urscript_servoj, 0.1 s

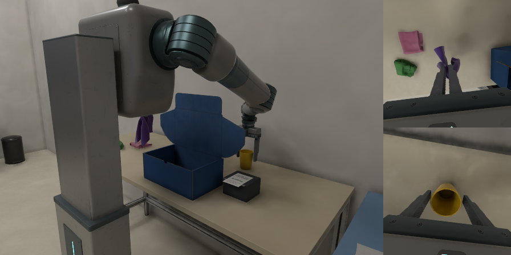R joints 67 4 -86 44 72 -75 43, 731 -47 66, 0 0 -100, -2 -100 0, 90. L joints 102 77 -116 107 88 -76 -153, 500 522 257, 0 0 -100, -4 -100 0, 9. Torso joints 878. Base. Camera -432 -691 528, 73 65 -23, 67 -74 0
servoj([1.1624, 0.0773, -1.5009, 0.7766, 1.2506, -1.3064, 0.7500]) # right
rq_move(75) # right
servoj([1.7731, 1.3441, -2.0178, 1.8636, 1.5355, -1.3184, -2.6648]) # left
rq_move(237) # left
set_torso([0.878])
set_base([0.000, 0.000, 0.0000])

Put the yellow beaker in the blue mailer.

rq_move(81) # right
rq_move(242) # left
